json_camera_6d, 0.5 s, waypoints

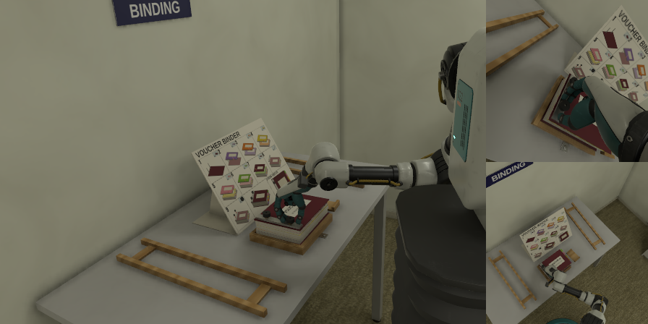R 140 165 1216, 10 92 37, -84 -12 53, 30, tips 15 24 124, 24 69 125, 6 69 125, -10 40 64, -22 40 57. Base. Camera 696, -9 -93 -36
{"arm": {"position": [0.140, 0.165, 1.216], "rotation": [-0.529, 0.366, -0.766, -0.843, -0.117, 0.526], "gripper": 0.030, "thumb": [0.015, 0.024, 0.124], "index": [0.024, 0.069, 0.125], "middle": [0.006, 0.069, 0.125], "ring": [-0.010, 0.040, 0.064], "little": [-0.022, 0.040, 0.057]}, "base": [0.000, 0.000, 0.000]}

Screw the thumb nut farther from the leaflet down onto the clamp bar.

{"arm": {"position": [0.140, 0.164, 1.217], "rotation": [0.284, 0.326, -0.901, -0.954, 0.192, -0.231], "gripper": 0.030, "thumb": [0.015, 0.025, 0.124], "index": [0.024, 0.069, 0.126], "middle": [0.006, 0.069, 0.125], "ring": [-0.010, 0.041, 0.066], "little": [-0.021, 0.040, 0.059]}, "base": [0.000, 0.000, 0.000]}
